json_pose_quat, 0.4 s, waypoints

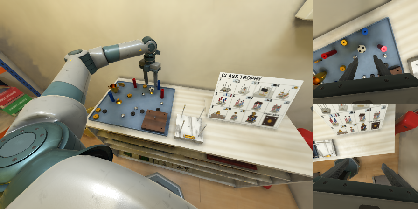R 527 -372 355, 0 0 -100, 0 -100 0, 128. L 645 359 129, -1 0 -100, 0 -100 0, 60. Head 28 49. Camera 124 36 602, 58 31 -75, 47 -88 0
{"right": {"position": [0.527, -0.372, 0.355], "rotation": [0.000, 1.000, 0.000, -0.001], "gripper": 0.128}, "left": {"position": [0.645, 0.359, 0.129], "rotation": [0.002, 1.000, -0.001, -0.003], "gripper": 0.060}, "head": [0.485, 0.850]}

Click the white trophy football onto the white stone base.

{"left": {"position": [0.674, 0.374, 0.102], "rotation": [-0.001, 1.000, 0.000, -0.002]}}
